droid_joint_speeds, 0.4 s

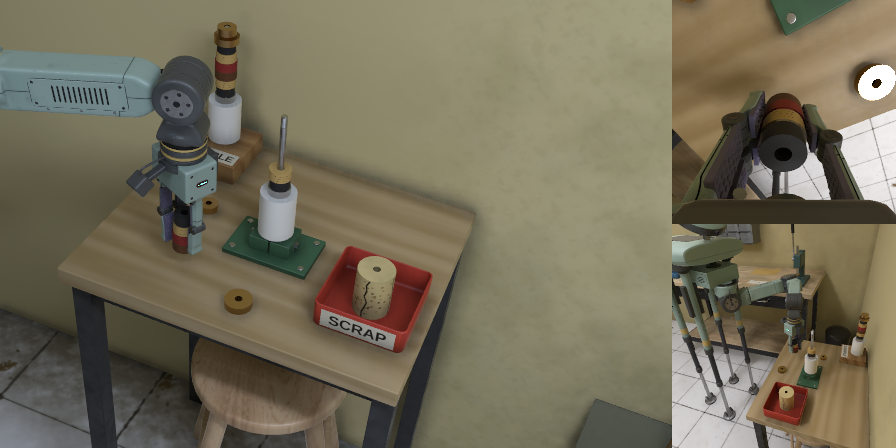R joints -60 96 80 119 80 96 132, 645 3 69, 0 0 -100, -19 -98 0, 35. Torso joints 561. Camera -56 -686 920, 66 41 -64, 59 -80 10

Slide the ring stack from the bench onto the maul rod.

[0.13, 0.31, -0.20, -0.31, -0.33, 0.11, 0.09, 1.00, -0.001]
